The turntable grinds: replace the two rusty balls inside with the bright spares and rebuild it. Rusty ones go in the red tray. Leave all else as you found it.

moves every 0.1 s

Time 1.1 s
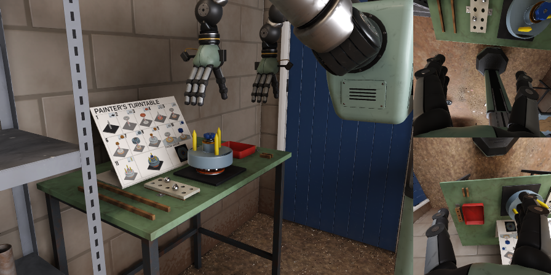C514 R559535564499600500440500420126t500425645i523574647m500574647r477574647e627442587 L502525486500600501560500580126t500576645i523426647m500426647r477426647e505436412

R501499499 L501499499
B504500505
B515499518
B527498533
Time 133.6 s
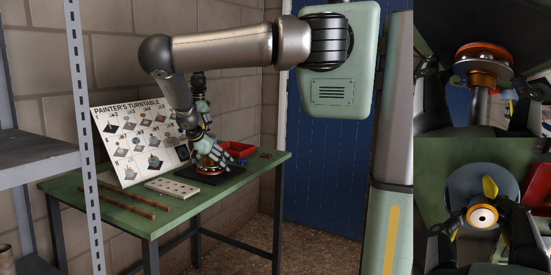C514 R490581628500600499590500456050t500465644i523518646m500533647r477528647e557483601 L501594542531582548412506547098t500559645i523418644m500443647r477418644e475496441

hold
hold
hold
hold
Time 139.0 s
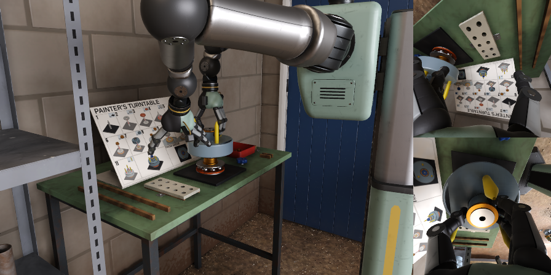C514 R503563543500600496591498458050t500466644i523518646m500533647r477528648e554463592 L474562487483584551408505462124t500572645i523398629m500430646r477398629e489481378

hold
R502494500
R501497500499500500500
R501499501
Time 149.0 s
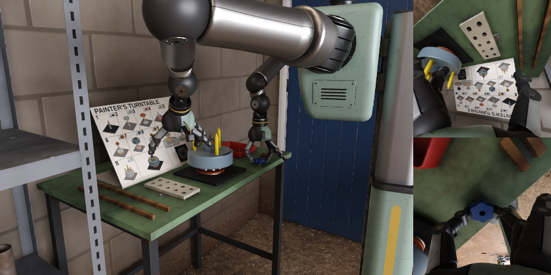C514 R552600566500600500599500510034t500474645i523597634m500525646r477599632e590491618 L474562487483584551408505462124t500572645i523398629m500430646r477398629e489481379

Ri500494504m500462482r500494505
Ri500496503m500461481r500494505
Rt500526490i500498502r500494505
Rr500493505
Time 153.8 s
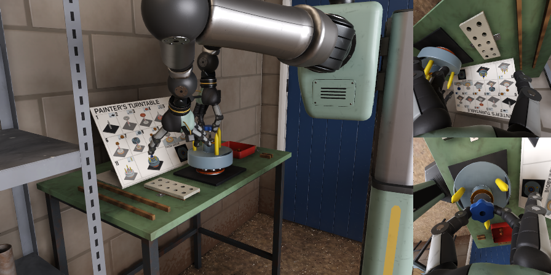C514 R502559541500600500431501572033t500474644i523587641m500525646r477581644e552457587 L474562487483584551408505462124t500572645i523398629m500430646r477398629e489481379

hold
R502499501
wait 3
R502500501
R503501502
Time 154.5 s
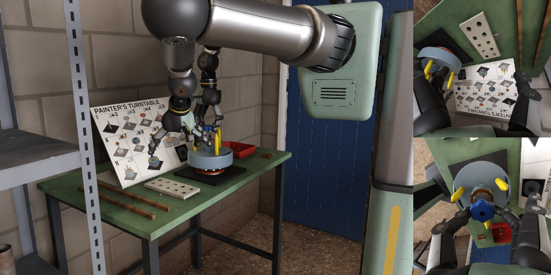C514 R502559541500600500431501572033t500474644i523587641m500525646r477581644e552457587 L474562487483584551408505462124t500572645i523398629m500430646r477398629e489481379

R503502501
R502502500
R502502500
R501502501
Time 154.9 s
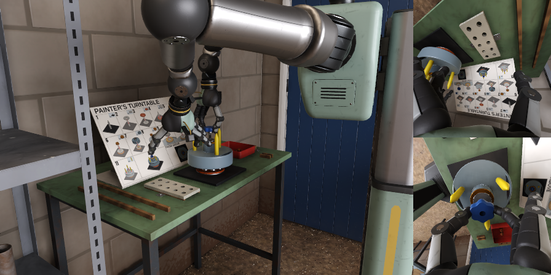C514 R502561542500600500431501572033t500474644i523587641m500525646r477581644e552457587 L474562487483584551408505462124t500572645i523398629m500430646r477398629e489481379

R501502501
R502503500
R502502500
R501502500
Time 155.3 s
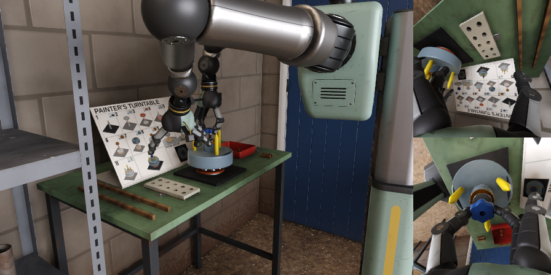C514 R502562542500600499431501572033t500474644i523587641m500525646r477581644e552458587 L474562487483584551408505462124t500572645i523398629m500430646r477398629e489481379

hold
hold
hold
R502503500
R502507500
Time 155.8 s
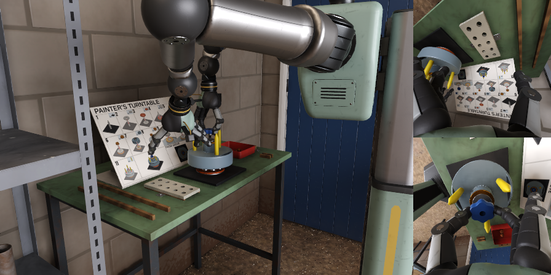C514 R502563542500600499431501572033t500474644i523587641m500525646r477581644e552459587 L474562487483584551408505462124t500572645i523398629m500430646r477398629e489481379

R502508500
R501505500
R501502500500504500500
R501500500500508500500
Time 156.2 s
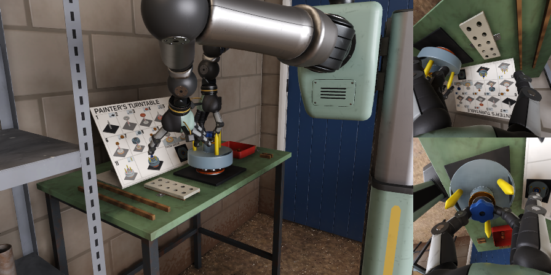C514 R502566542500600500431501573033t500474644i523587641m500525646r477581644e551460587 L474562487483584551408505462124t500572645i523398629m500430646r477398629e489481379

R501500500500515500500
R501500500500523500500
R501500500500537501500e499506502
R501500500500549501500
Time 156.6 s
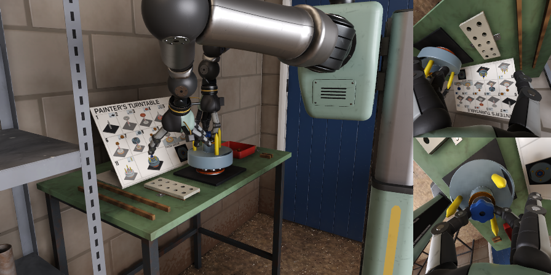C514 R502566541500600500463500593033t500474644i523587641m500525646r477581644e551462588 L474562487483584551408505462124t500572645i523398629m500430646r477398629e489480379

R501500500500554500500
R501500501500556500500
R501500501500555500500
R501500501500556500500e499504500
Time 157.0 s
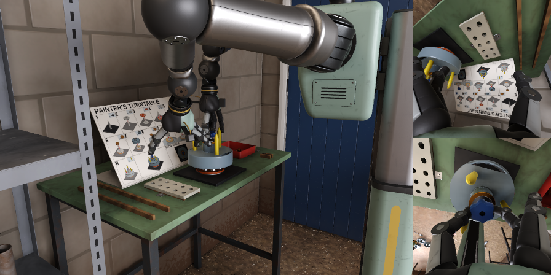C514 R502566541500600500533500594033t500474644i523587641m500525646r477581644e550467590 L474562487483584551408505462124t500572645i523398629m500430646r477398629e489480379

R501500502500556500500e500498499
R501500502500556500500
R501500502500556500500e500499500
R501500502500556500500e500497499
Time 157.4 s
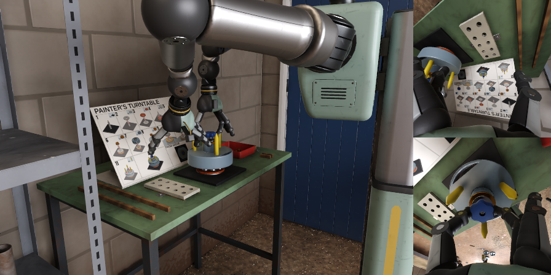C514 R502566541500600500596500528033t500474644i523587641m500525646r477581644e550467590 L474562487483584551408505462124t500572645i523398629m500430646r477398629e489481379

R502500502501556500500
R502500503501556500500e500500500
R502500503500556500500e500498499
R503500502501555501500e500500500
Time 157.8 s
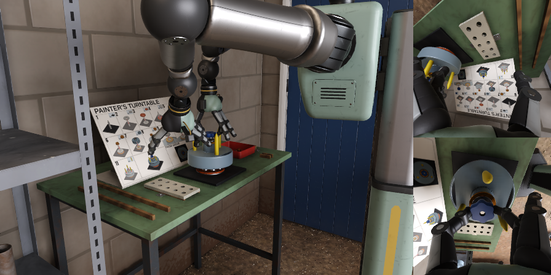C514 R502566541500600500590500457033t500474644i523587641m500525646r477581644e550467590 L474562487483584551408505462124t500572645i523398629m500430646r477398629e489481379

R503500502501556500500e500499500
R503500502500556500500
R503500502500556500500e500505502
R504500502500556500500e500497498
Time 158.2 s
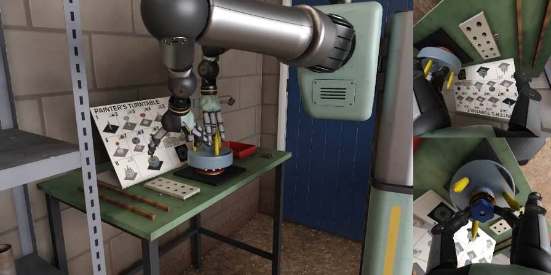C514 R502566542500600499517499401033t500474644i523587641m500525646r477581644e551468591 L474562487483584551408505462124t500572645i523398629m500430646r477398629e489481379

R504500501501555500500e499498498
R504500501501556500500e498499497
R504500501500556500500e499499498
R504500500500555500500e499503500
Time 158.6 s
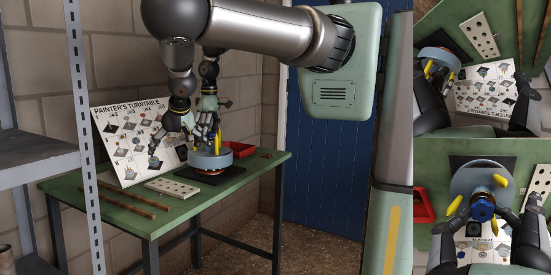C514 R502566542499600500438499421033t500474644i523587641m500525646r477581644e551466591 L474562487483584551408505462124t500572645i523398629m500430646r477398629e489481379

R503500500500556500500e498502499
R503500500500556499500e498500498
R503500500500555499500
R503500500501551500500e498508501
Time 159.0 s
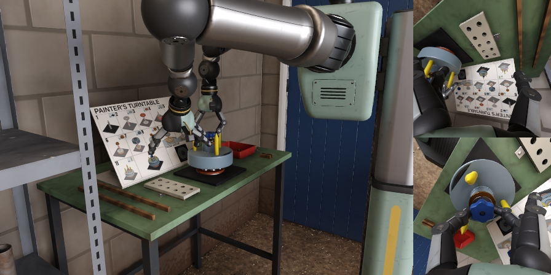C514 R502566542500600500400500493033t500474644i523587641m500525646r477581644e551468591 L474562487483584551408505462124t500572645i523398629m500430646r477398629e489481379

R503500500501533500500
hold
R502500500
hold
Rt500519493m500469487
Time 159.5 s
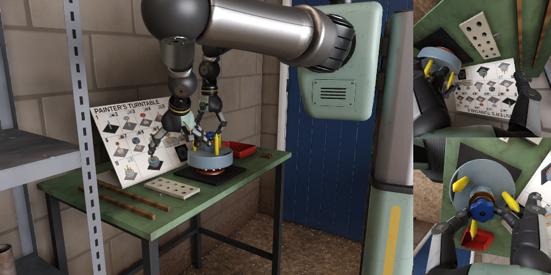C514 R502566542499600500403499522033t500474644i523587641m500525646r477581644e551469591 L474562487483584551408505462124t500572645i523398629m500430646r477398629e489481379

R501497500t500507498m500489497
R500494501t500499500i500501500m500500501
R500493501m500501500
R501492501
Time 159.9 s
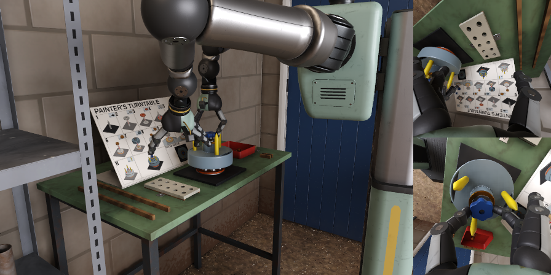C514 R502565542500600500402500522038t500471645i523587641m500527647r477581644e551468591 L474562487483584551408505462124t500572645i523398629m500430646r477398629e489481379

R501493500t500500499
R501494500499496500500t500498500i500499501m500502500
R501495500499476500500t500495500i500505497m500505500r500507496
R501495500500455500500t500494500i500509493r500513492e500488495
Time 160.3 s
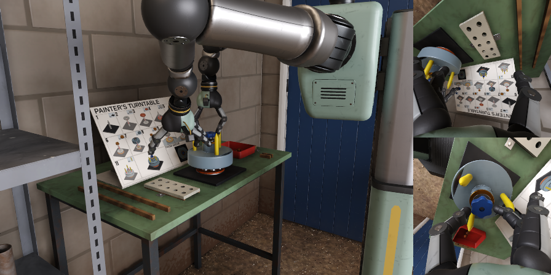C514 R502562542500600500400500498044t500469645i523590639m500530646r477584643e551467591 L474562487483584551408505462124t500572645i523398629m500430646r477398629e489481379

R501496500500444500500t500496500i500510492r500517489e500485493
R502498500500442500500r500513491e500488494
R502500500500442500500i500506495r500509493
R501499500500442500500i500505496r500505495e500489494
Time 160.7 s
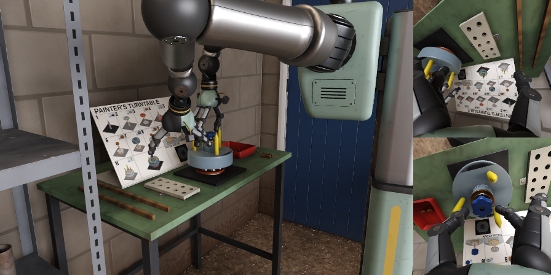C514 R502562542500600500429500429048t500466645i523594636m500532646r477599633e552461589 L474562487483584551408505462124t500572645i523398629m500430646r477398629e489480379

R501499500500442500500
R502499501500442500500r500503497
R502500501500442500500i500504497e501488493
R502500500499442500500i500504497
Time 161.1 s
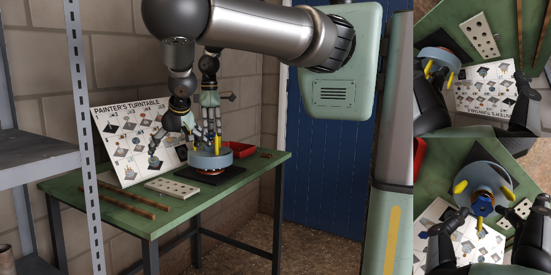C514 R502562542499600500520500402049t500466645i523597634m500532646r477599632e552456586 L474562487483584551408505462124t500572645i523398629m500430646r477398629e489481379

R502499500500442500500i500504497
R502499501500442500500i500504496e500488491
R502499501500442500500r500504496
R501499501500443500500i500503497
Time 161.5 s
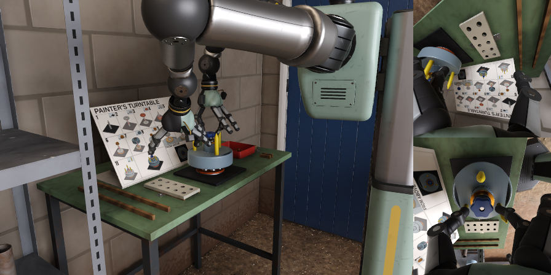C514 R502562542500600500582500443049t500466645i523601631m500532646r477600632e553451583 L474562487483584551408505462124t500572645i523398629m500430646r477398629e489481379

R501499501500442500500
R501499501500442500500e499497497
R502499501499442500500
R501500501499442500500e500501501
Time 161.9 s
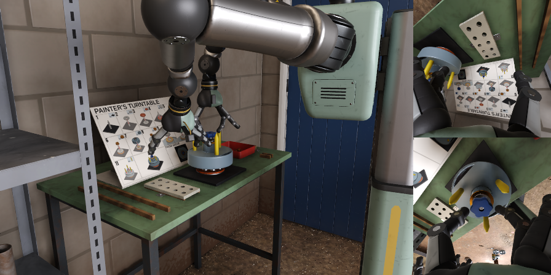C514 R502562542500600500597500526049t500466645i523602629m500532646r477600632e553448581 L474562487483584551408505462124t500572645i523398629m500430646r477398629e489480379

R501499501500442500500
R501499501500442500500e498503500
R501501500500442500500
R501504500500443500500e497507502
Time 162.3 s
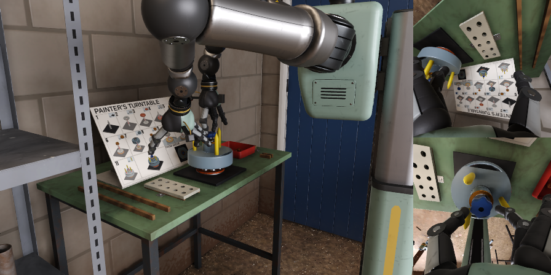C514 R502562542500600500532500595049t500466645i523602629m500532646r477600632e553448580 L474562487483584551408505462124t500572645i523398629m500430646r477398629e489481379

R501504501500442500500e497506502
R501505501499446500500e497507503
R501503501499467500500e498506503
R502501501500489500500
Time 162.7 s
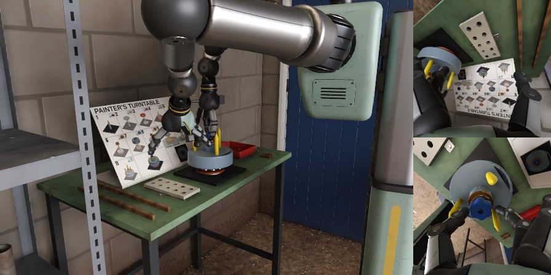C514 R502564542500600500471500596049t500466645i523602629m500532646r477600632e552451582 L474562487483584551408505462124t500572645i523398629m500430646r477398629e489481379

R502499500
hold
hold
hold
R501500500t500503500m500497500r500503497
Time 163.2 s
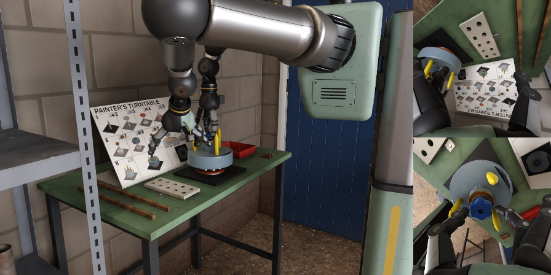C514 R502564542500600500470500596048t500466645i523602629m500532646r477600632e552451582 L474562487483584551408505462124t500572645i523398629m500430646r477398629e489481379

R501501500t500505500m500495500
hold
R502501501t500505500m500495500
R502501501t500499500m500495500
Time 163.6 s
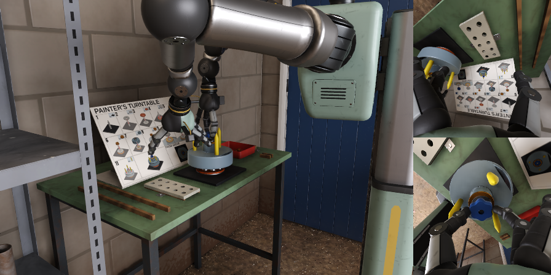C514 R502565542500600500470500596039t500470645i523602629m500527646r477599632e551451582 L474562487483584551408505462124t500572645i523398629m500430646r477398629e489481379

R502501501500503500500t500499500
R501500501500511500500t500501500m500500501
R501500501500521501500t500511498i500498502m500487496r500502498
R502500500500536501500t500521494i500495504m500472489r500499501
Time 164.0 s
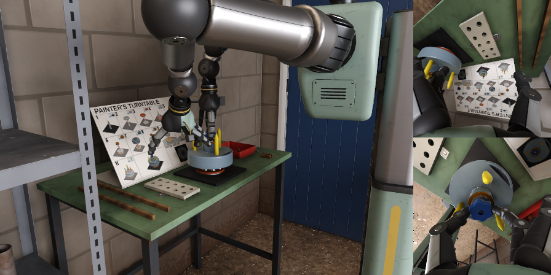C514 R502565542500600500487500599037t500470645i523602629m500525647r477599633e551452583 L474562487483584551408505462124t500572645i523398629m500430646r477398629e489481379

R502499500500549500500t500528490i500494505m500463481r500496503
R502499501500555500500i500494505r500495504
R502499501500557500500t500527489i500494505m500462481r500494504e499511506
R502499501501556500500t500527490i500493505r500494504
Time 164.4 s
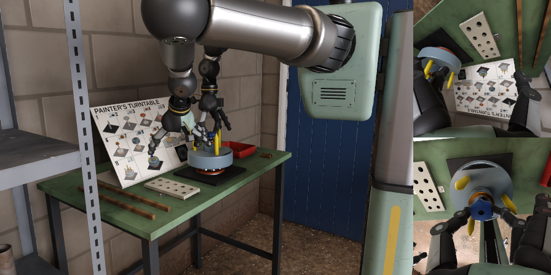C514 R502565542500600500569500573034t500472645i523594636m500523646r477592638e551457586 L474562487483584551408505462124t500572645i523398629m500430646r477398629e489481379

R502499501501556500500i500493504r500495503
R502499501500557500500i500493504r500494504
R502499501500556500500i500493504r500494504e499511505
R502499501500556500500i500493504
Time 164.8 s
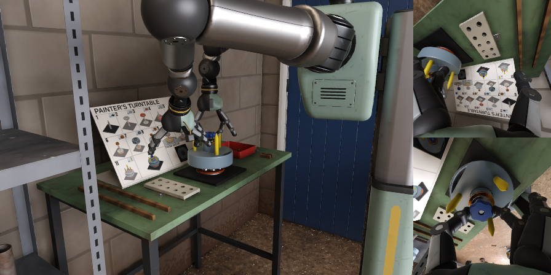C514 R502565541500600500600500496034t500472645i523586641m500523646r477585642e551463589 L474562487483584551408505462124t500572645i523398629m500430646r477398629e489481379

R501499501501556500500i500493504r500498501
R501499501501556500500i500493503
R501499501500557500500e499502500
R501499501500557500500e500495498
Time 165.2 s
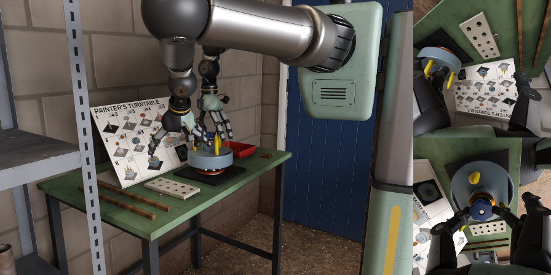C514 R502565541500600500563500423034t500473644i523578645m500524646r477584643e551466590 L474562487483584551408505462124t500572645i523398629m500430646r477398629e489481379

R502499501500556500500r500499501
R502499501500556500500e499500499
R501499501500556500500e499498498
R502499501501557500500m500462482r500503498
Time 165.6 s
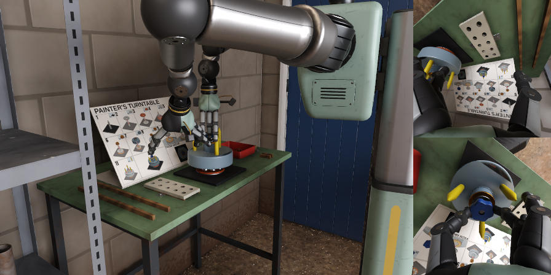C514 R502565541500600500484500401034t500473645i523577645m500524646r477584643e551466590 L474562487483584551408505462124t500572645i523398629m500430646r477398629e489481379

R502499501501557500500e499500499
R501499501500556500500e499497498
R502499501500556500500r500500499e499500499
R502499502500557500500e499499498
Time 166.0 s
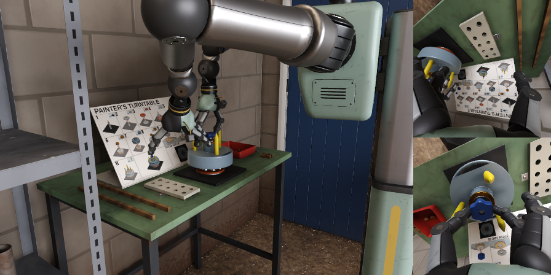C514 R502565541500600500421500438034t500473644i523577645m500524646r477586642e551466590 L474562487483584551408505462124t500572645i523398629m500430646r477398629e489480379

R502499502501556500500r500497502
R502499501501556500500r500494503e499507502
R502499502500552500500
R502499501500533500500m500461481r500498501
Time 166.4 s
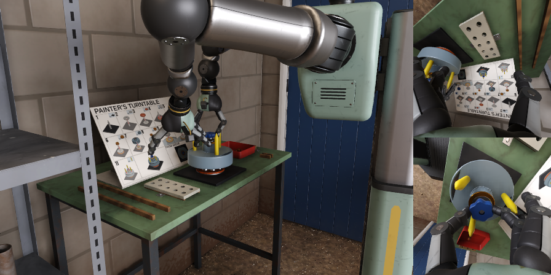C514 R502565542500600500402500522034t500473645i523577645m500524646r477580644e551469591 L474562487483584551408505462124t500572645i523398629m500430646r477398629e489481379

Rr500498501
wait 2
Rt500514496m500479493r500500499
R502498501t500499500m500499500r500501499
R502497501m500501500
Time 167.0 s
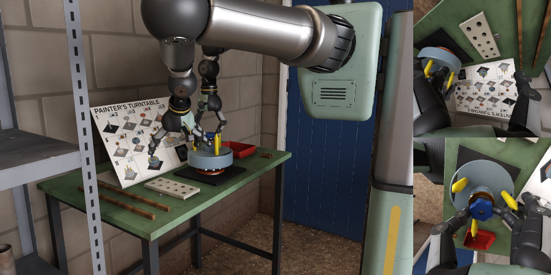C514 R502565542500600500403500526035t500473645i523577645m500525646r477579645e551469592 L474562487483584551408505462124t500572645i523398629m500430646r477398629e489481379

R501496501
R501494501t500499500r500501500
R501493501500496500500i500502499m500500499r500502499
R501494500500477500500t500495500i500503499m500504500r500503499e501490497
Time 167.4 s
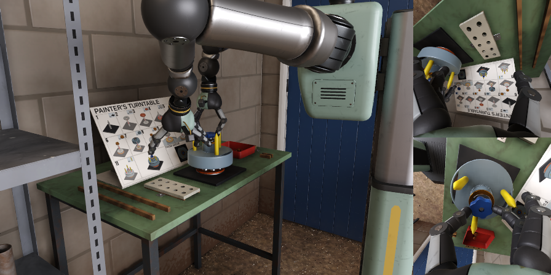C514 R502563542500600500403500525039t500470645i523577645m500527647r477580644e551468591 L474562487483584551408505462124t500572645i523398629m500430646r477398629e489481379

R501495499500457500500t500494500i500514493m500507500r500511494e500487495
R502496499500447500500t500495500i500517491m500505500r500514492e500488495
R502498499499446500500t500498500i500516490r500513491e500490495
R502500500499446500500i500511492r500510493
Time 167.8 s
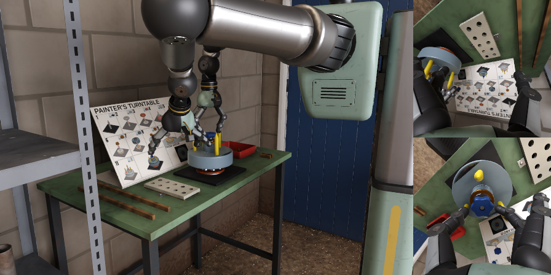C514 R502562542500600500411500454049t500465645i523595636m500532646r477595636e552463590 L474562487483584551408505462124t500572645i523398629m500430646r477398629e489481379

R501500501500445500500r500504497
R501499501500446500500i500504497r500505496e500488493
R502498500500446500500i500503497
R502499500500446500500r500504496
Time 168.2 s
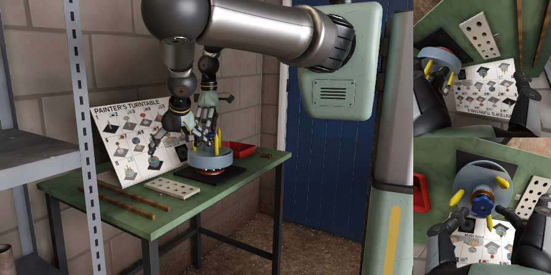C514 R502562542500600500473500404049t500465645i523600632m500532646r477599632e552458587 L474562487483584551408505462124t500572645i523398629m500430646r477398629e489481379

R502500500500445500500i500503497e500490493
R502499501500446500500i500503497r500503497
R502499501499446500500i500503498
R501499500499445500500e500489492
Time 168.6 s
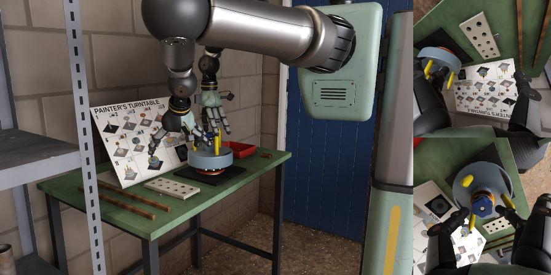C514 R502562542500600500553500415049t500465645i523599632m500532646r477599632e552454585 L474562487483584551408505462124t500572645i523398629m500430646r477398629e489481379

R502500500500445500500i500503497
R502499501500446500500
R501499501500446500500r500504496
R501499501500446500500e499497497
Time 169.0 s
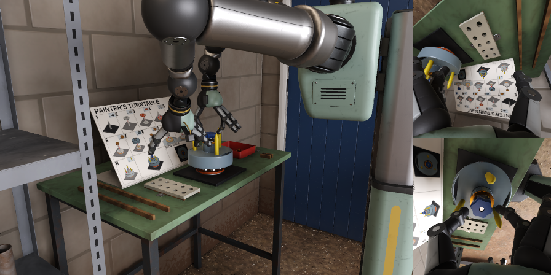C514 R502562542500600500598500481049t500465645i523602629m500532646r477600632e553449581 L474562487483584551408505462124t500572645i523398629m500430646r477398629e489481379

R501499501499446500500
R501499502499445500500e500502501
R501499501500445501500
R502500500500446501500e499501500
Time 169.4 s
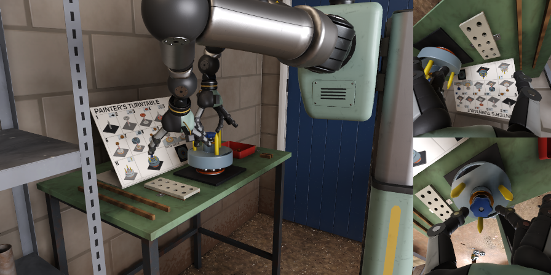C514 R502562542500600500581500559049t500465645i523602629m500532646r477600632e553448581 L474562487483584551408505462124t500572645i523398629m500430646r477398629e489481379

R501499500500446500500e498502500
R501501501500446500500e498505502
R501503501500445500500e497505501
R501505501500445500500e496506501
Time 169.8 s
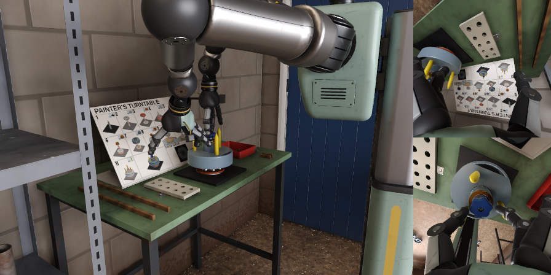C514 R502563542500600500512500599049t500465645i523602629m500533646r477600632e552449581 L474562487483584551408505462124t500572645i523398629m500430646r477398629e489481379

R501505500500449500500e496506500
R502503500500469500500
R502501500500488500500
hold
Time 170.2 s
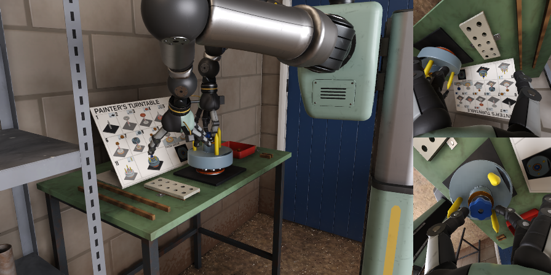C514 R502564542500600500463500593049t500465645i523602629m500532646r477600632e552450581 L474562487483584551408505462124t500572645i523398629m500430646r477398629e489481379

R501499501
R501499501t500502500m500499500r500503497
R501500501t500505500m500495500
hold
